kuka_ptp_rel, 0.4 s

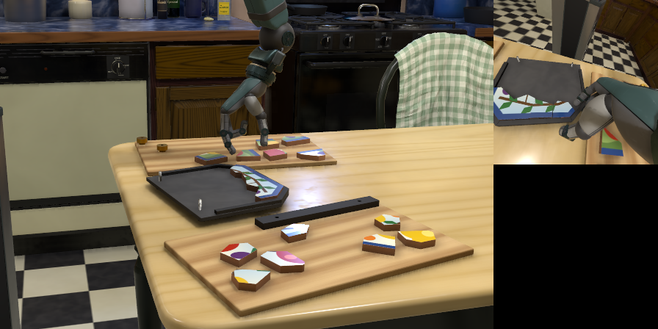R joints -37 88 66 55 -134, 424 233 822, 25 -35 -90, -96 -1 -27, 34, tips 15 13 125, 15 80 126, 6 44 74. Torso joints 877. Base. Camera 409 -1138 1198, 1 96 -29, 100 0 2

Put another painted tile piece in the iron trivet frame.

PTP_REL {A1 5.32, A2 -6.71, A3 13.88, A4 -18.44, A5 26.24}
GRIP(30.5)
SET_thumb({thumb_x 0.1, thumb_y 0.4, thumb_z 0.0})
SET_index({index_x 0.0, index_y 0.4, index_z -0.6})
